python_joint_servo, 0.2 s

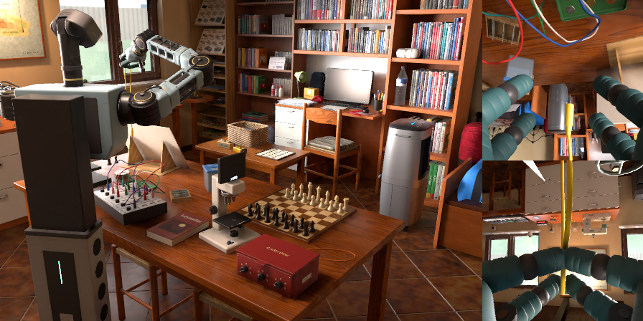R joints 116 37 -83 99 90 -52 -63, 557 10 1362, 61 61 -50, -71 71 0, 0, tips 19 -4 109, 19 7 109, -19 7 129, -19 -7 129. L joints 91 52 -96 122 -114 50 124, 496 62 1066, 46 -45 -77, 70 71 0, 48, tips 19 32 131, 19 -32 131, -19 -32 131, -19 32 131. Torso joints 777. Base. Camera -1318 -753 1538, 94 13 -30, 14 -99 0
right.servo_j([2.016, 0.645, -1.456, 1.723, 1.575, -0.905, -1.105])
right.gripper.move(0.000)
right.move_thumb(0.019, -0.004, 0.109)
right.move_index(0.019, 0.007, 0.109)
right.move_middle(-0.019, 0.007, 0.129)
right.move_ring(-0.019, -0.007, 0.129)
left.servo_j([1.581, 0.907, -1.677, 2.125, -1.988, 0.872, 2.160])
left.gripper.move(0.048)
left.move_thumb(0.019, 0.032, 0.131)
left.move_index(0.019, -0.032, 0.131)
left.move_middle(-0.019, -0.032, 0.131)
left.move_ring(-0.019, 0.032, 0.131)
torso.move(0.777)
base.move(0.000, 0.000, 0.000)

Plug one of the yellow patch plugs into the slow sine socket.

right.gripper.move(0.001)
right.move_thumb(0.019, 0.010, 0.097)
right.move_index(0.019, -0.014, 0.088)
right.move_middle(-0.019, 0.003, 0.128)
right.move_ring(-0.019, -0.003, 0.128)
left.servo_j([1.585, 0.887, -1.675, 2.105, -1.988, 0.877, 2.158])
left.gripper.move(0.045)
left.move_thumb(0.019, 0.029, 0.131)
left.move_index(0.019, -0.029, 0.131)
left.move_middle(-0.019, -0.029, 0.131)
left.move_ring(-0.019, 0.029, 0.131)
